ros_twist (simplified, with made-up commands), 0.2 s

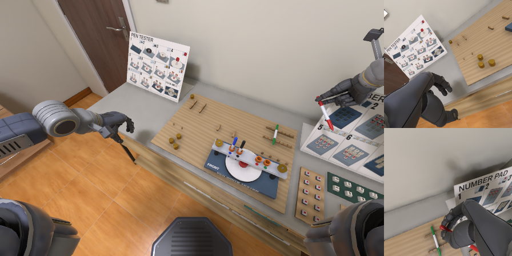R 525 -479 234, 25 50 -83, 26 -86 -43, 5, tips 15 36 124, 24 56 126, 6 56 125, -10 42 56, -22 41 51. L 439 261 128, 0 0 -100, -93 38 0, 38, tips 15 -20 125, 24 -74 125, 6 -73 125, -10 -40 66, -21 -39 59. Base. Head 0 52. Camera 108 0 592, 62 0 -79, 0 -100 0

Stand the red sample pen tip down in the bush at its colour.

right_twist: {linear: {x: -0.079, y: 0.097, z: 0.063}, angular: {x: 0.67, y: -0.59, z: 0.87}}
right_gripper: {position: 0.000}
right_thumb: {thumb_x: 0.000, thumb_y: 0.000, thumb_z: 0.000}
right_index: {index_x: 0.000, index_y: 0.000, index_z: 0.000}
right_middle: {middle_x: 0.000, middle_y: 0.000, middle_z: 0.000}
right_ring: {ring_x: 0.000, ring_y: 0.000, ring_z: 0.000}
right_little: {little_x: 0.000, little_y: 0.000, little_z: 0.000}
left_twist: {linear: {x: 0.000, y: 0.000, z: 0.000}, angular: {x: 0.00, y: 0.00, z: 0.00}}
left_gripper: {position: 0.039}
left_thumb: {thumb_x: 0.000, thumb_y: 0.000, thumb_z: 0.000}
left_index: {index_x: 0.000, index_y: 0.000, index_z: 0.000}
left_middle: {middle_x: 0.000, middle_y: 0.000, middle_z: 0.000}
left_ring: {ring_x: 0.000, ring_y: 0.000, ring_z: 0.000}
left_little: {little_x: 0.000, little_y: 0.000, little_z: 0.000}
cmd_vel: {linear: {x: 0.000, y: 0.000}, angular: {z: 0.00}}
head: {pan: 0.00, tilt: 0.00}
